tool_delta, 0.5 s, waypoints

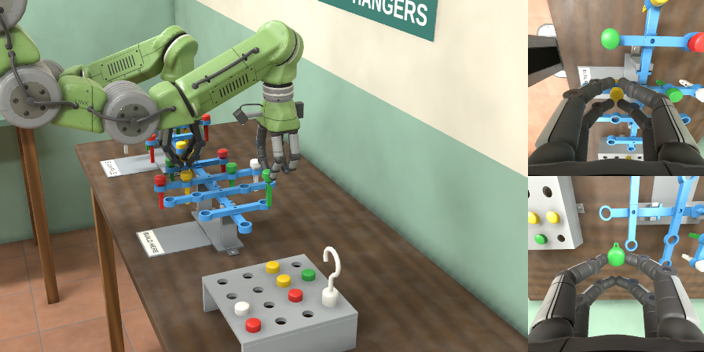R 26 554 1256, 0 100 0, -39 0 92, 19, tips 18 -17 147, 18 18 146, -18 5 143, -18 -7 143. L -186 596 1409, 0 100 0, 92 0 38, 3, tips 18 9 147, 18 -9 147, -18 -10 147, -18 10 147. Base. Camera 1584, 0 41 91, 100 0 0

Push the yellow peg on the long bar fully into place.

R497537500499500501486t500506498i500490497m500502501r500498501 L500500500501501499499i500500500m500500500r500500500 B501500500
